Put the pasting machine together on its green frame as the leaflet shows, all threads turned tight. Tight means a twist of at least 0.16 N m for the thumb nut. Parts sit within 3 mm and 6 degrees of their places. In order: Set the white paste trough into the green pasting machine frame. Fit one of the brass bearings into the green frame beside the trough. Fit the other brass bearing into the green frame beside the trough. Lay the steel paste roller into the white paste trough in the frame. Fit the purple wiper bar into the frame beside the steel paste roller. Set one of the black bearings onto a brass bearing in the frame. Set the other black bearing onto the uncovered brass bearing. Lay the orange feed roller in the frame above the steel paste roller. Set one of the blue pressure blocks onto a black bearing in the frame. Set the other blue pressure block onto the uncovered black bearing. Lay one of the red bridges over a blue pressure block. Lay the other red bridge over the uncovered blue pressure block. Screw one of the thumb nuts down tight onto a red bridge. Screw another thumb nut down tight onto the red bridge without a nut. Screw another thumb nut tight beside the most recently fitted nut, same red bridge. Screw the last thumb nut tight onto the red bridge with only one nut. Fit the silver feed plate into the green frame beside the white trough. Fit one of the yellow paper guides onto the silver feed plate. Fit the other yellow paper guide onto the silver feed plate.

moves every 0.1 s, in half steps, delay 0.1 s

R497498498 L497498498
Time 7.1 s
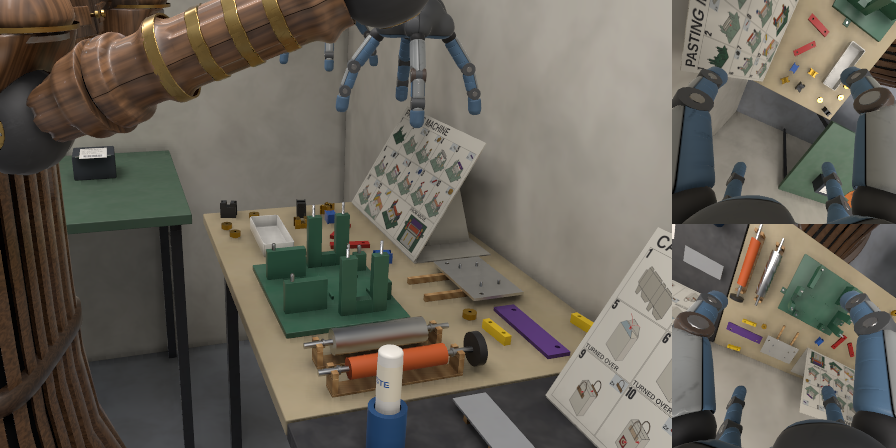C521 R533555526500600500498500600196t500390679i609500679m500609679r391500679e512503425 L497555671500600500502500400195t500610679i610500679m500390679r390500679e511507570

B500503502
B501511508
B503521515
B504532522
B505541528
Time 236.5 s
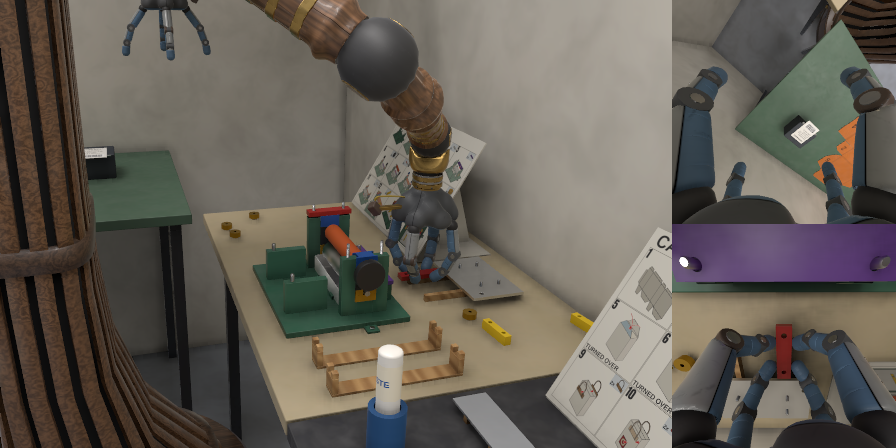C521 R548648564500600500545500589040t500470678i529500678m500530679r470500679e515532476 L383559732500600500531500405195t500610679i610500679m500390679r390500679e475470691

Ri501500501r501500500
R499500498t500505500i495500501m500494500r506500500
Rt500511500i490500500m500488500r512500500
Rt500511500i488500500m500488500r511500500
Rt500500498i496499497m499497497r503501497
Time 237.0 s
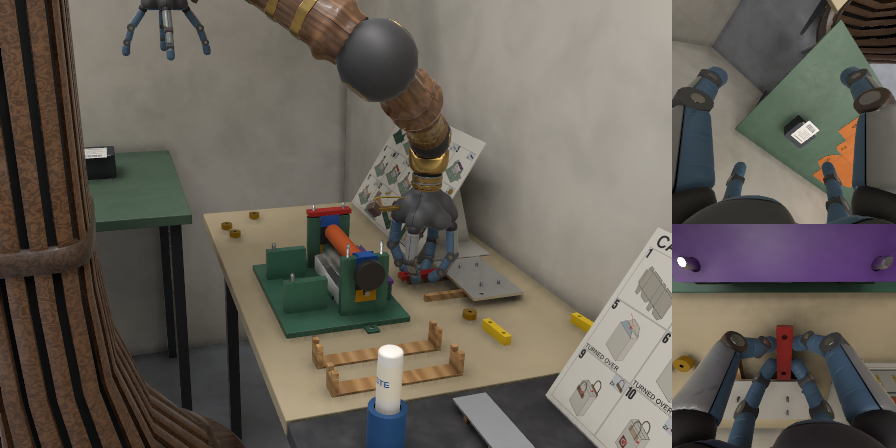C521 R548648564500600500545500589031t500475680i526502680m501526681r475499681e515532476 L383559732500600500531500405195t500610679i610500679m500390679r390500679e475470691

Rt500502496i492497494m498493494r506502494
Rt500504495i491496493m497492493r508503493
Ri492496495m497493496r507504496
Rt500504498m497494497
hold
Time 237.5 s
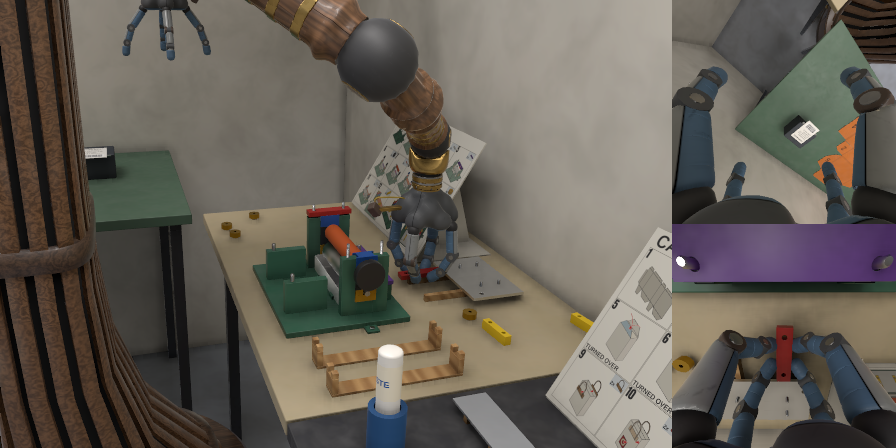C521 R548648564500600500545500589031t500475677i525502678m501525678r476498678e515532476 L383559732500600500531500405195t500610679i610500679m500390679r390500679e475470691

Ri493495496
hold
hold
R499480498m496494497r506505497
R496460495
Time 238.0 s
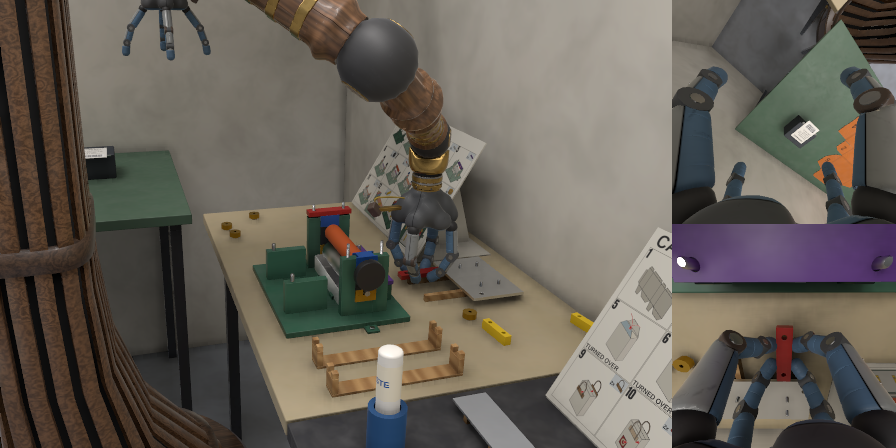C521 R548648564500600500545500589031t500474678i526501678m502525678r476498678e515532476 L383559732500600500531500405195t500610679i610500679m500390679r390500679e475470691

R488444484i493494497m495494497r506506497
R478432469e504464456
R467426457e499458445
R461424449e493460437
R458422446e489460436
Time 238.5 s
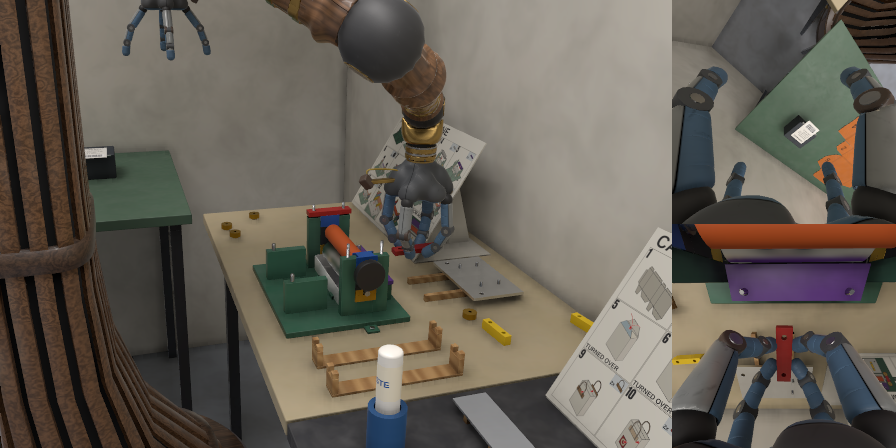C521 R542631557501600500545500589031t500474678i526501678m502525678r475499678e515524465 L383559732500600500531500405195t500610679i610500679m500390679r390500679e475470691

R458424446e486458438
R461430449e484460442
R463440452e482464446
R470458460e485474462
R475474469m494494497r506507497e488482474
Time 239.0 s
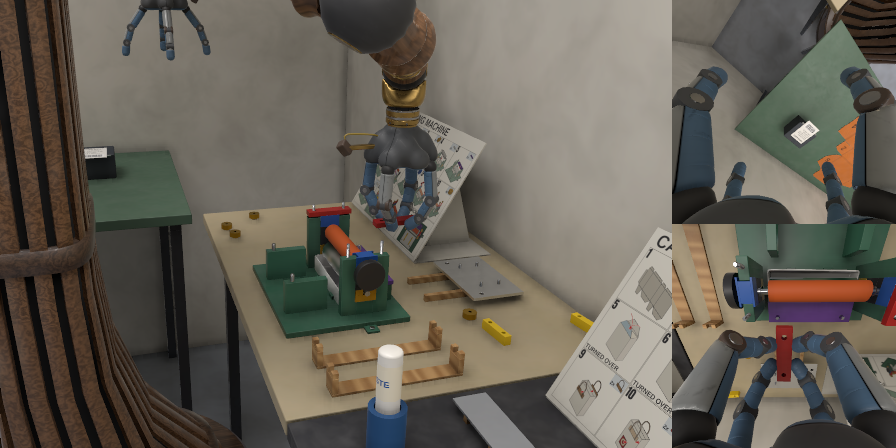C521 R532612544501600500545499589031t500474678i526501678m502525678r475499678e510513447 L383559732500600500531500405195t500610679i610500679m500390679r390500679e475470691

R470486463e479490468
R461490449e469490455
R450496437e460486445
R446500433e454486445
R461510449e463496461
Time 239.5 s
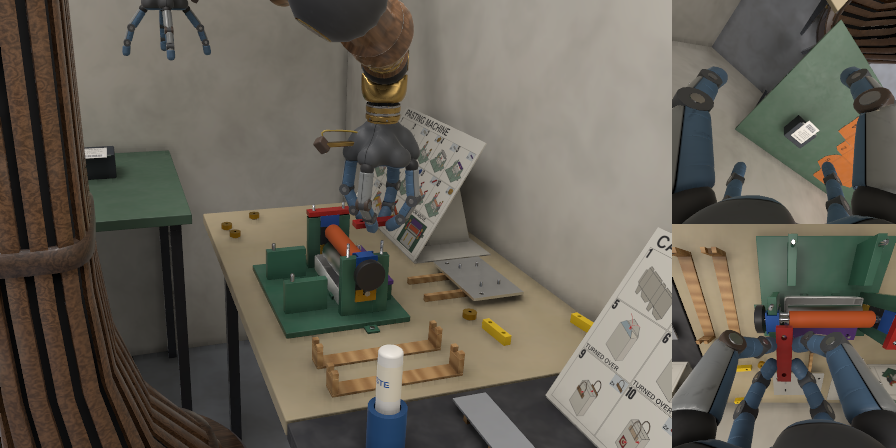C521 R521609530501600500545500589031t500474678i526501678m501525678r475499678e502508434 L383559732500600500531500405195t500610679i610500679m500390679r390500679e475470691

R478518472e481504485
R491514489e495506497
Re503502503
hold
hold
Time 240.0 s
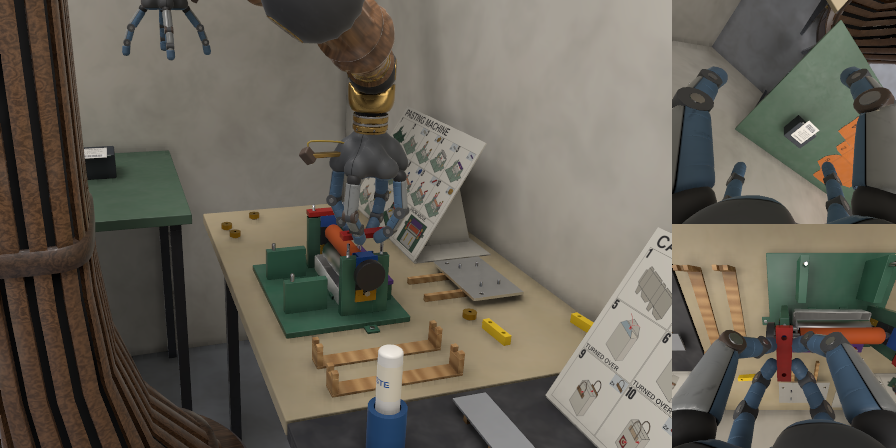C521 R517612525500600500545500589031t500474678i526501678m501525678r475499678e495508428 L383559732500600500531500405195t500610679i610500679m500390679r390500679e475470691

hold
R496502498
R497508500498500501500
R500510500
R500508500498500501500
